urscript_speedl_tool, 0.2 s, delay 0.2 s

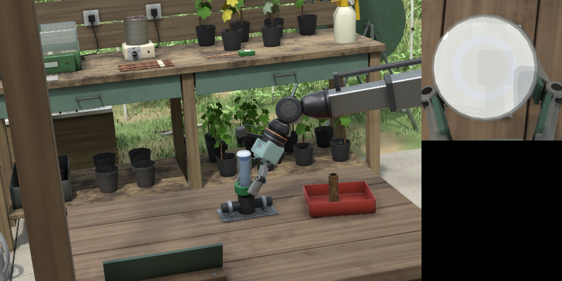R 46 695 1709, -55 81 -19, -33 0 94, 72. Base. Camera 770, -2 31 95, 100 7 0

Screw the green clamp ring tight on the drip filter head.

speedl(in_tool([0.001, 0.004, 0.002, 1.20, -0.01, -1.68]), a=5)
rq_move(63)
set_base([0.000, 0.000, 0.00])
